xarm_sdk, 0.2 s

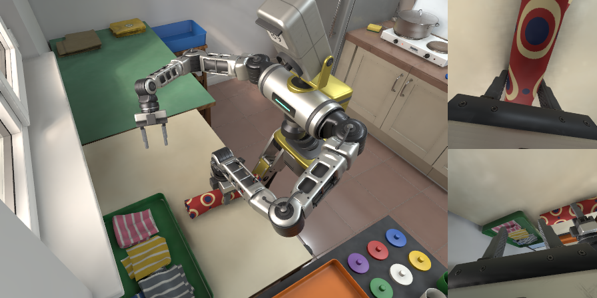R 495 -229 164, 16 52 -84, -96 28 -1, 60. L 349 12 21, 0 0 -100, 7 100 0, 55. Base. Camera 668 553 919, -36 -60 -72, -86 51 0
right.set_servo_cartesian([495.4, -228.6, 164.1, -179.5, 33.1, -106.2])
right.set_gripper_position(460)
left.set_servo_cartesian([348.7, 12.4, 21.2, -180.0, -0.2, 176.1])
left.set_gripper_position(427)
base.move(0.0, 0.0, 0.0)

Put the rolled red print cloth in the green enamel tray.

left.set_gripper_position(404)
